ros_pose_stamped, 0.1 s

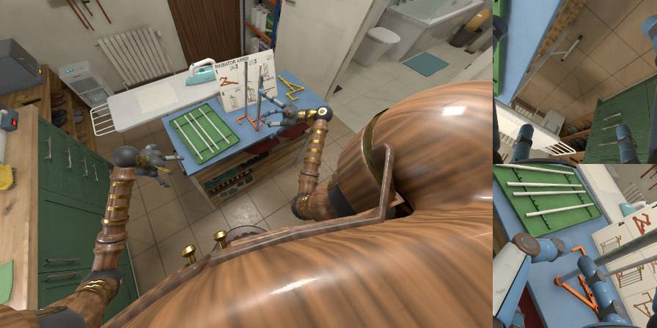R 629 -379 204, 65 66 -38, 68 -72 -10, 17, tips 0 -18 179, 145 0 159, 0 19 179, -140 0 163. L 640 210 100, 38 -7 -92, -92 2 -38, 195, tips 0 110 179, 110 0 179, 0 -110 179, -110 0 179. Base. Camera 94 -28 854, 43 -20 -88, -42 -91 0
right_pose: {position: {x: 0.6286, y: -0.3794, z: 0.2043}, orientation: {x: -0.782, y: -0.280, z: -0.501, w: 0.245}}
right_gripper: {position: 0.0168}
right_thumb: {thumb_x: 0.0000, thumb_y: -0.0178, thumb_z: 0.1785}
right_index: {index_x: 0.1450, index_y: -0.0002, index_z: 0.1586}
right_middle: {middle_x: 0.0001, middle_y: 0.0185, middle_z: 0.1793}
right_ring: {ring_x: -0.1400, ring_y: 0.0000, ring_z: 0.1628}
left_pose: {position: {x: 0.6401, y: 0.2100, z: 0.1000}, orientation: {x: -0.681, y: 0.705, z: -0.160, w: 0.115}}
left_gripper: {position: 0.1954}
left_thumb: {thumb_x: 0.0000, thumb_y: 0.1098, thumb_z: 0.1788}
left_index: {index_x: 0.1098, index_y: 0.0000, index_z: 0.1788}
left_middle: {middle_x: 0.0000, middle_y: -0.1098, middle_z: 0.1788}
left_ring: {ring_x: -0.1098, ring_y: 0.0000, ring_z: 0.1788}
base: {forward: 0.0000, left: 0.0000, turn_left: 0.000}

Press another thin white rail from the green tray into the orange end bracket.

right_pose: {position: {x: 0.6362, y: -0.3286, z: 0.1946}, orientation: {x: -0.826, y: -0.269, z: -0.442, w: 0.224}}
right_gripper: {position: 0.0162}
right_thumb: {thumb_x: 0.0000, thumb_y: -0.0180, thumb_z: 0.1786}
right_index: {index_x: 0.1460, index_y: -0.0002, index_z: 0.1579}
right_middle: {middle_x: 0.0008, middle_y: 0.0181, middle_z: 0.1784}
right_ring: {ring_x: -0.1430, ring_y: 0.0000, ring_z: 0.1598}
left_pose: {position: {x: 0.6403, y: 0.2102, z: 0.0998}, orientation: {x: -0.681, y: 0.705, z: -0.160, w: 0.115}}
